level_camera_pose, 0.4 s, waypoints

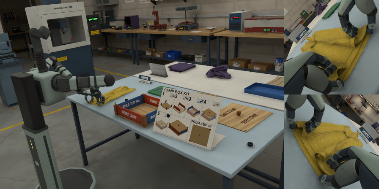R -448 798 2065, -10 99 11, 32 -7 94, 25, tips 13 20 105, 18 58 105, 3 58 105, -11 58 102. L -548 799 2143, 14 99 -7, -84 8 -53, 25, tips 13 -20 105, 18 -58 105, 4 -58 105, -10 -58 102. Base. Camera 1613, -3 34 94, 99 10 0
R388700766490599511532493594025t500500500i500500500m500500500r500500500 L363700786514599493416508447025t500500500i500500500m500500500r500500500 B500500500

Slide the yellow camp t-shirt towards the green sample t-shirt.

R388700767490599511532493594014t500506500i500494500m500494500r500492500 L364700786513599492416507447012t500493500i500509500m500506500r499508500
